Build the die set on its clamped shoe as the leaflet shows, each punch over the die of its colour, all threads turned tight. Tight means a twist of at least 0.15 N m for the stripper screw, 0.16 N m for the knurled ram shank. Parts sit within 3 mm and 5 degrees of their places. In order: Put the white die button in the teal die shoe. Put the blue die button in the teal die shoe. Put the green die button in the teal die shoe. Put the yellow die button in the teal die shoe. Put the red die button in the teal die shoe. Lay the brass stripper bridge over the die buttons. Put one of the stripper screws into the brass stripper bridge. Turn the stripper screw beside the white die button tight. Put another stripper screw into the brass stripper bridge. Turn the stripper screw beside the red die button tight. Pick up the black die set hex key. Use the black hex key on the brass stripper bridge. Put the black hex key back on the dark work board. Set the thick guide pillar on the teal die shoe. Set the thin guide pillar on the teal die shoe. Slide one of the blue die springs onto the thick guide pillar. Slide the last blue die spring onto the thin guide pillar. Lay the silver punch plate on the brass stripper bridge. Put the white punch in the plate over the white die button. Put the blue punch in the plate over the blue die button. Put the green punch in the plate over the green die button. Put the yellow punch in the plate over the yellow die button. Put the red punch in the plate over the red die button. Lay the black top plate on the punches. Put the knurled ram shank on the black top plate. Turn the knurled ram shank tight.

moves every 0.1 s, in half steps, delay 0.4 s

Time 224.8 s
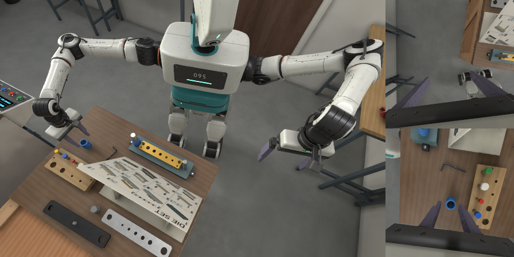C562 R374712350501600500454501411054e376642425 L577656306500600500402500520128e624595364

hold
R500512500
R500532500
R500546500
R500548500e499500494
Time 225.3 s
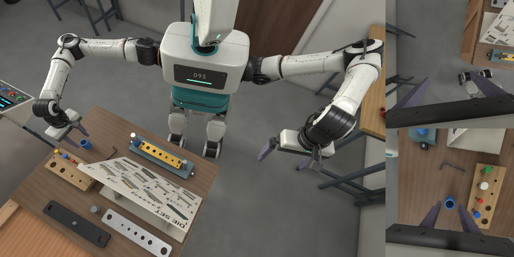C562 R374712349500600500454500411054e376642424 L577656306500600500402500520128e624595364

R500536500e499498496
R500516500e500498498
R500504500
hold
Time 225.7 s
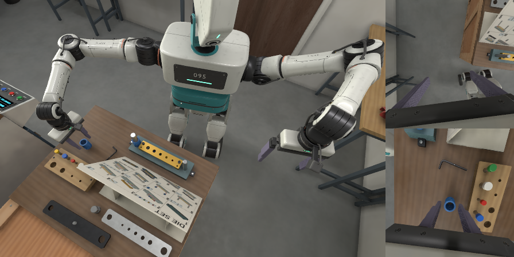C562 R374718349500600500454500411054e376642424 L577656306500600500402500520128e624595364

R500500500500500500460
R500500500500500500460
R500500500500500500460
R500500500500500500460
R500500500500500500490
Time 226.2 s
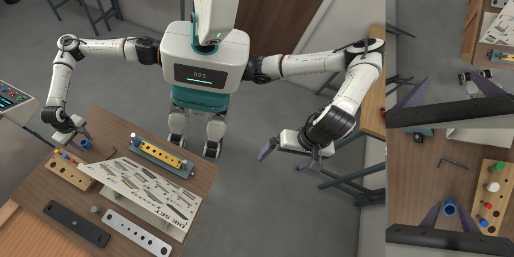C562 R374723349500600500454500411054e376642423 L577656306500600500402500520128e624594364

R500500500500500500490
R500500500500500500490
hold
hold
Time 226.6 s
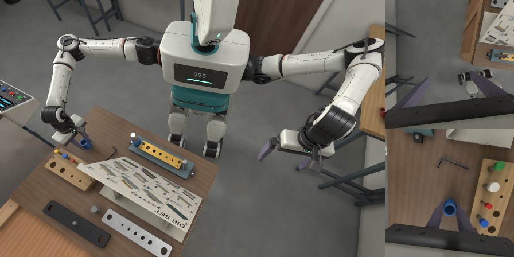C562 R374723349500600500454500411036e376642423 L577656306500600500402500520128e624594364

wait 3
R504476499
R515454496
R542442490
R568442484
R583448481
R590454479e502482466 Le500502500
R594460478e504476458
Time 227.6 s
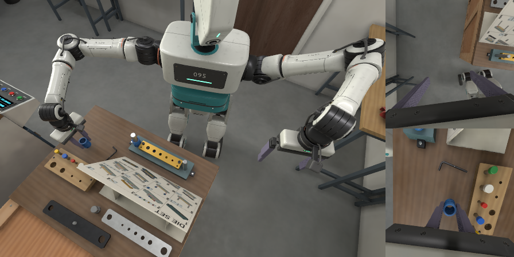C562 R376717349500600500454500411036e376641423 L577656306500600500402500520128e624594364

R596464478
R596470478
R596472476
R598474477
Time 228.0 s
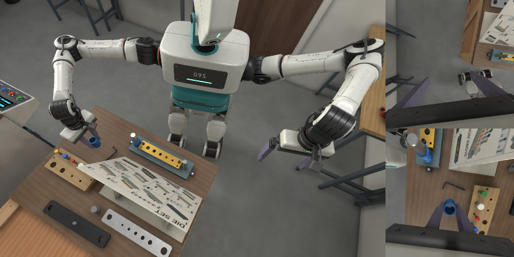C562 R395705344499600500454500411036e377639418 L577656306500600500402500520128e624594364

R598474477
R598474477
R596476476e534470428
R597480474e540468427
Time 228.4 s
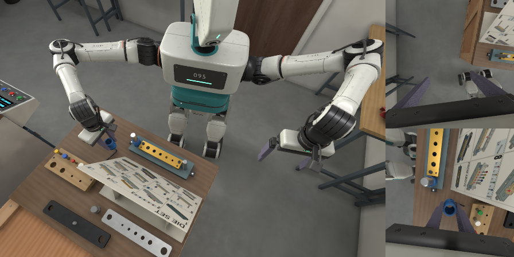C562 R416699339499600500454500411036e379634406 L577656306500600500402500520128e623595364

R598480477e547474427
R600480477e552476428
R598482477e560476430
R599484475e566478434
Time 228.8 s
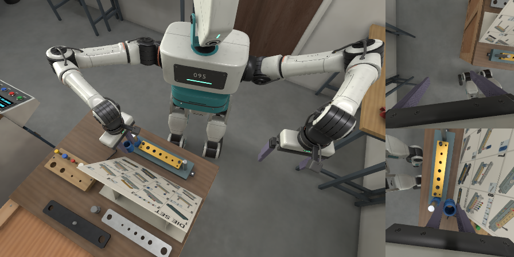C562 R438693334499600500454500411036e385628390 L577656306500600500402500520128e623595364

R599486475
R601488475
R600490477
R598494477
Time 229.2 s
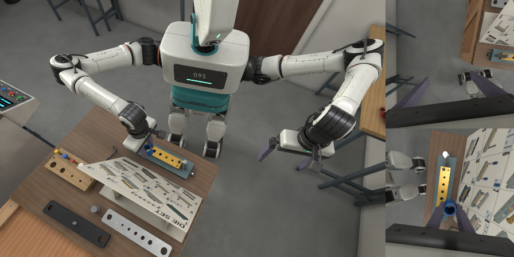C562 R459690328499600501454500411036e397623373 L577656306500600500402500520128e624595364

R592498477
R570506482
R546512489
R522510495
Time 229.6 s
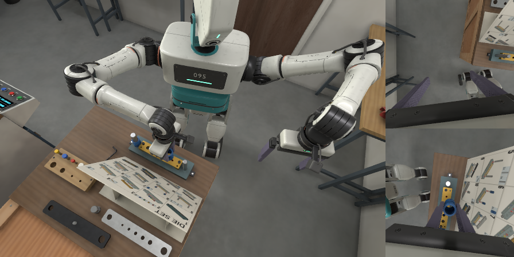C562 R482687323499600501454500411036e413619360 L577656306500600500402500520128e624595364

hold
hold
hold
R500506500
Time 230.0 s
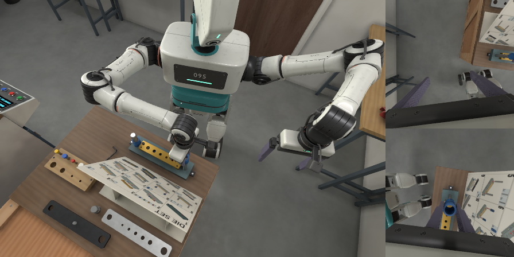C562 R495689320500600500454500411036e427620352 L577656306500600500402500520128e624595364

R500514500
R500518500
R500522500
R500538500e499510498
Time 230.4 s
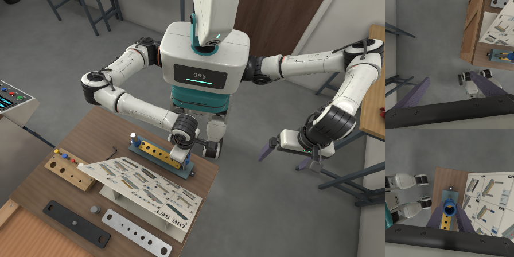C562 R496689320500600500454500411036e428620352 L577656306500600500402500520128e624595364

R500554500
R500564500
R500570500
R500564500
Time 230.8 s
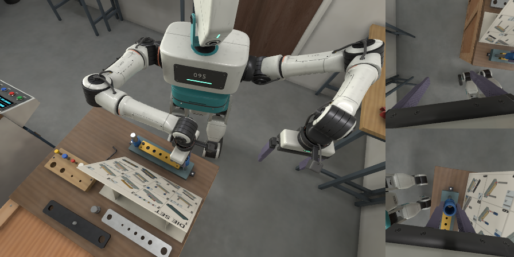C562 R496694319500600500454500411036e428622352 L577656306500600500402500520128e624595364

R500554502
R500538500
R500524500
R500512500
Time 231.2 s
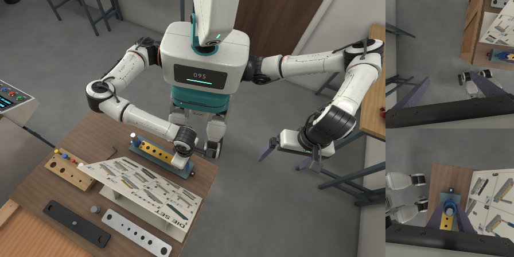C562 R495708319500600500454500411036e428628350 L577656306500600500402500520128e624595364

hold
hold
R500502500500500500510
hold
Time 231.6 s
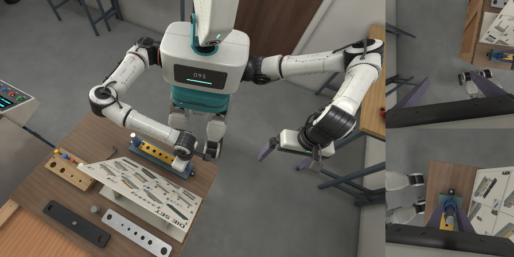C562 R496716320500600500454500411036e428632349 L577656306500600500402500520128e624595364

hold
hold
hold
hold
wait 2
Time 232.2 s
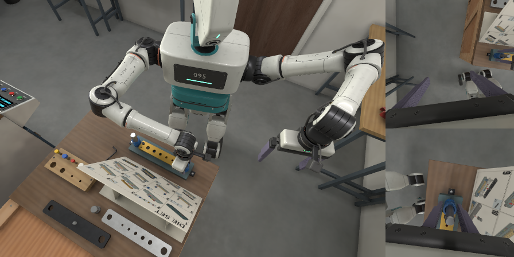C562 R496716320500600500454500411046e428633349 L577656306500600500402500520128e624595364

R498478500
R498460500
R500458500
R502468500
R500482500
R500494500
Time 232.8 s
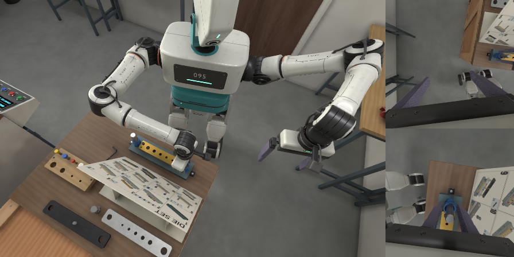C562 R495713319500600500454500411046e428632349 L577656306500600500402500520128e624595364

R500500500
hold
R500500500
R500492500e502488500 L500492500e500492500
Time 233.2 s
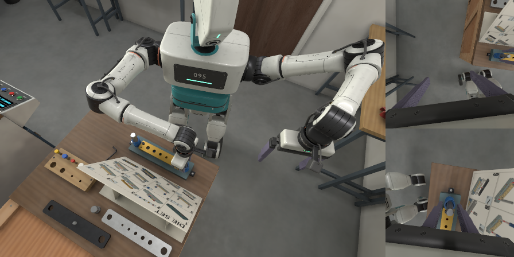C562 R495707320500600500454500411046e428628350 L577656306500600500402500520128e624595364

R500478500e502474500 L500478500e500476500
R500464500e500462500 L500462500e500462500
R500452500e500454500 L500452500e498456500
R500448500e500452502 L500448500e498454501
R500450500e500456500 L500450500e498456501
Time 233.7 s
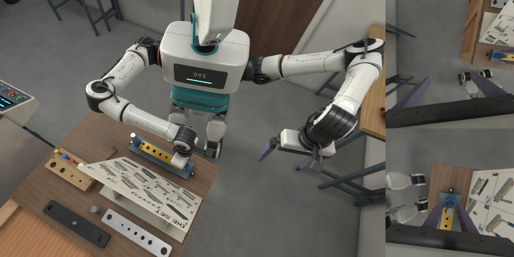C562 R495706319500600500454500411046e428627350 L577655306500600500402500520128e624594364

R500458500e500460500 L500458500e500460500
R500462500e500460500 L500462500e500460500
R500464500e500460500 L500464500e500460500
R500462500e500460500 L500460500e500460500
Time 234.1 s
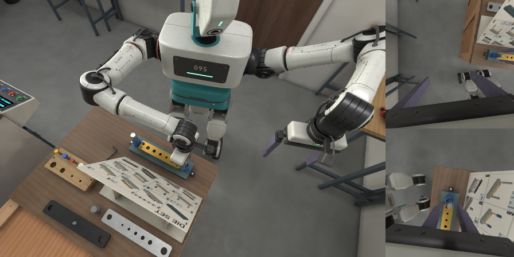C562 R495695320500600500454500411046e428618350 L577644306500600500402500520128e623585365

R500462500e500462500 L500462500e500462498
R500472500e500466498 L500472500e502464499
R500488500 Le502480499
hold
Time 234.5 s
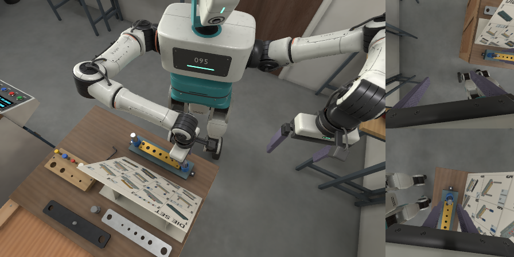C562 R495686320500600500454500411046e428609350 L577635306500600500402500520128e623576365

hold
hold
hold
hold
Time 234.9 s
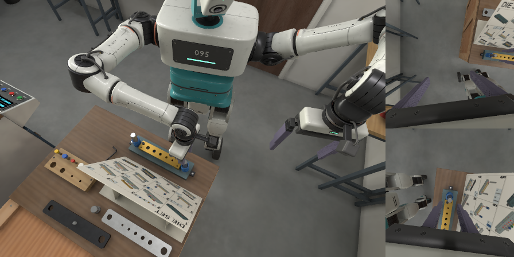C562 R495682320500600500454500411046e428602350 L577631306500600500402500519128e624569364

B500500504
B500500513
B500500523
B500500532
R502500500 L502500500 B500500541
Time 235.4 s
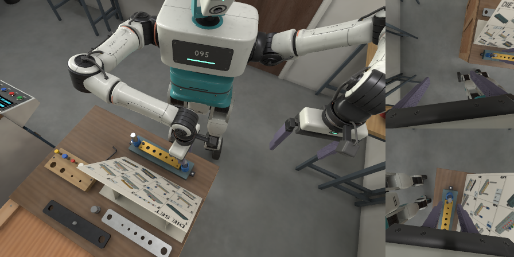C562 R495682320500600500454500411046e428602350 L577631306500600500402500520128e624569364

B500500549
B500500556
L502500500 B500500563
B500500569
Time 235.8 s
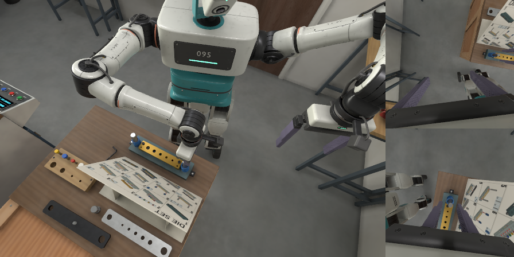C562 R502682318500600500460500408046e433602345 L584631310500600500401500513128e627569371

R502500500 L501500502 B500500573
B500500576
B500500579
L500498500 B500500580
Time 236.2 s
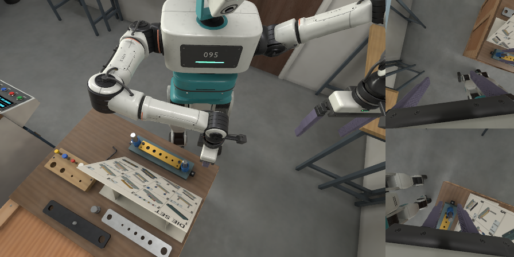C562 R520682318500600500476500403046e447602332 L602631323500600500400500496128e634569391

B500500579
B500500578
B500500575
B500500571
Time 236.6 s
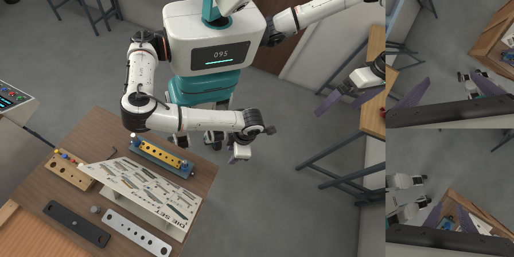C562 R544682322500600500499500400046e470602318 L623631346500600500404500473128e638569420

B500500567
B500500561
B500500554
B500500546
